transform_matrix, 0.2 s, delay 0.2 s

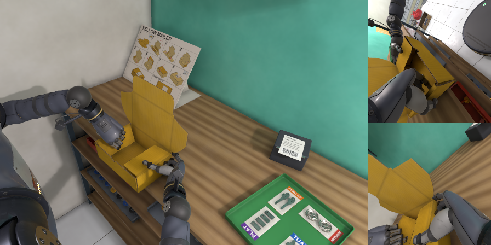R 474 62 886, -10 99 -11, 99 9 -13, 69, tips 22 -9 123, 15 105 123, 6 43 74, -10 41 67, -22 39 59. L 403 246 857, 39 30 -87, -14 95 26, 14, tips 15 -25 124, 16 -65 124, 6 -43 70, -10 -41 62, -22 -40 57. Base. Camera 133 -424 1501, 53 59 -61, 77 -64 6
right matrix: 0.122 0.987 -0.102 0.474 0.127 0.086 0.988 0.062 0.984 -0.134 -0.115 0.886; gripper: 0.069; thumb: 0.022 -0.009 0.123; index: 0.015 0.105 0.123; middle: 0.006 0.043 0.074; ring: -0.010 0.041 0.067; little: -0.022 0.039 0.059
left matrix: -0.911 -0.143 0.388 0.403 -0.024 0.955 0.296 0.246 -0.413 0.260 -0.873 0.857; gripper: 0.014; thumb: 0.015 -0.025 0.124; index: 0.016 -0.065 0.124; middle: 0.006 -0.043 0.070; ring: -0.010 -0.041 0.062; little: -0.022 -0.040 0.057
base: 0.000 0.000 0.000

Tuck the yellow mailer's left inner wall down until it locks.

right matrix: 0.108 0.989 -0.104 0.474 0.129 0.089 0.988 0.063 0.986 -0.121 -0.118 0.879; gripper: 0.066; thumb: 0.009 -0.007 0.122; ring: -0.010 0.041 0.066; little: -0.021 0.039 0.059
left matrix: -0.912 -0.139 0.385 0.403 -0.023 0.957 0.290 0.245 -0.409 0.256 -0.876 0.856; gripper: 0.000; thumb: 0.017 -0.037 0.122; index: 0.016 -0.059 0.123; middle: 0.006 -0.043 0.066; ring: -0.010 -0.042 0.058; little: -0.021 -0.040 0.054
